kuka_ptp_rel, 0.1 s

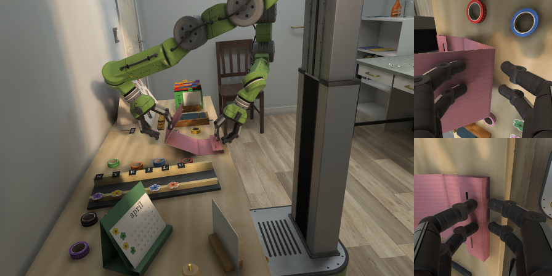R joints -69 -42 29 97 123 87 50, 282 -26 22, 53 1 -84, -84 -1 -53, 12, tips 19 -14 146, 18 14 146, -18 15 147, -18 -15 147. L joints -16 53 6 15 141 130 -31, 504 38 104, -53 0 -85, 85 1 -53, 45, tips 18 31 146, 18 -30 146, -18 -30 146, -18 31 146. Torso joints 766. Base. Camera 386 1067 503, -4 -92 -40, -100 7 -7

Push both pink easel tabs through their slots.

R: GRIP(12.9)
L: PTP_REL {A1 0.00, A2 -0.65, A3 0.32, A4 0.83, A5 -0.90, A6 1.63, A7 -0.99}
